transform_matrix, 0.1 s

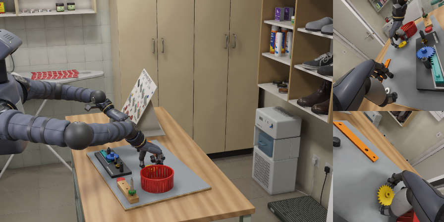R 632 -111 30, 0 0 -100, 94 34 0, 51, tips 15 13 124, 24 79 125, 6 79 125, -10 40 60, -21 39 54. L 536 143 78, 18 -18 -97, -69 68 -26, 45, tips 15 -17 124, 21 -77 126, 4 -77 125, -12 -78 122, -27 -80 109. Base. Camera 399 -1708 828, 18 93 -32, 98 -19 -1
right matrix: -0.342 0.940 -0.002 0.632 0.940 0.342 0.001 -0.111 0.001 -0.002 -1.000 0.030; gripper: 0.051; thumb: 0.015 0.013 0.124; index: 0.024 0.079 0.125; middle: 0.006 0.079 0.125; ring: -0.010 0.040 0.060; little: -0.021 0.039 0.054
left matrix: -0.704 -0.686 0.181 0.536 -0.710 0.681 -0.182 0.143 0.002 -0.256 -0.967 0.078; gripper: 0.045; thumb: 0.015 -0.017 0.124; index: 0.021 -0.077 0.126; middle: 0.004 -0.077 0.125; ring: -0.012 -0.078 0.122; little: -0.027 -0.080 0.109
base: 0.000 0.000 0.000

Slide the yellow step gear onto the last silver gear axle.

right matrix: -0.342 0.940 -0.002 0.627 0.940 0.342 0.001 -0.109 0.001 -0.002 -1.000 0.034; gripper: 0.036; thumb: 0.016 0.028 0.123; index: 0.023 0.071 0.124; middle: 0.006 0.072 0.124; ring: -0.010 0.041 0.057; little: -0.021 0.040 0.053
left thumb: 0.015 -0.016 0.124
